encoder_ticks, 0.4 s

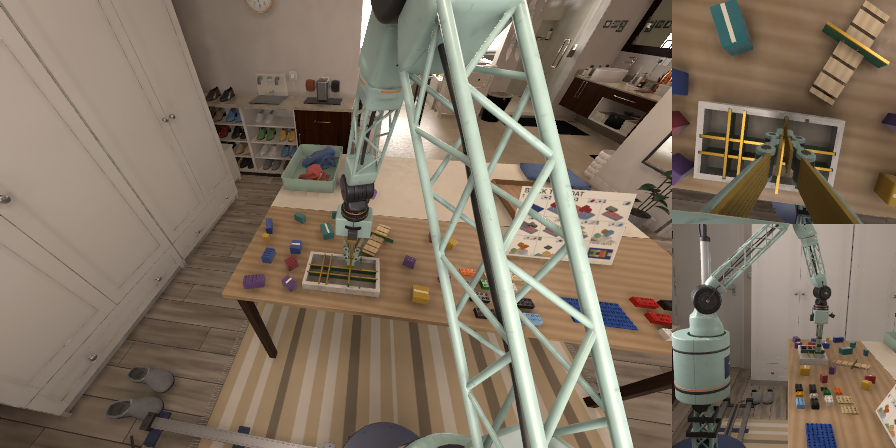R joints -21 41 120 1 19 20, 642 237 67, 0 0 -100, 0 -100 0, 4. Torso joints 147. Base. Camera 62 221 783, 73 10 -67, 13 -99 0
1809,2516,3411,2060,2267,2275,4,147,0,0,2048

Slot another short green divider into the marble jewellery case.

1808,2525,3414,2057,2252,2280,0,147,0,0,2048
